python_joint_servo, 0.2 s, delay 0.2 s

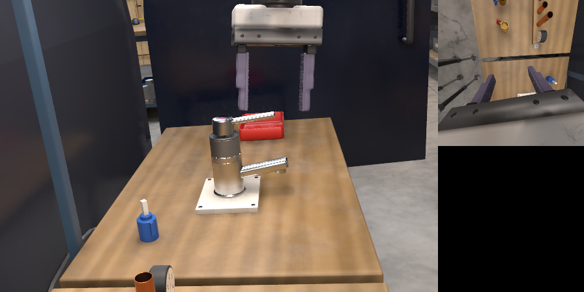R joints -82 110 70 113 -104 -103 44, 638 190 265, 8 21 -97, 97 20 12, 70. Torso joints 652. Base. Camera 598 829 431, 17 -93 -33, -98 -15 -10
arm.servo_j([-1.436, 1.924, 1.221, 1.968, -1.811, -1.791, 0.764])
arm.gripper.move(0.070)
torso.move(0.652)
base.move(0.000, 0.000, 0.000)

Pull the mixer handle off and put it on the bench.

arm.servo_j([-1.319, 1.929, 1.244, 1.980, -1.728, -1.756, 0.955])
